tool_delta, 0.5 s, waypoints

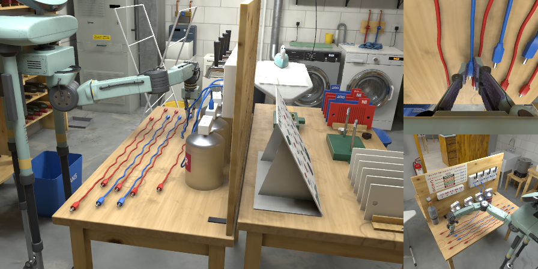R -39 631 1927, 1 99 13, -99 -1 16, 13. Base. Camera 1458, 1 36 93, 100 -3 0

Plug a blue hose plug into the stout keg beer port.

R498499495501500501514 B500500500
